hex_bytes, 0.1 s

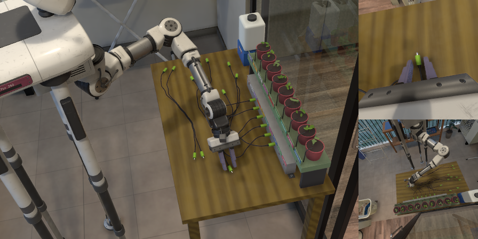R 64 1319 1013, 17 82 -55, -96 0 -30, 28. Base. Camera 1335, -7 72 69, 100 10 0

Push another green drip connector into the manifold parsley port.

800800800800800800FAE800800800
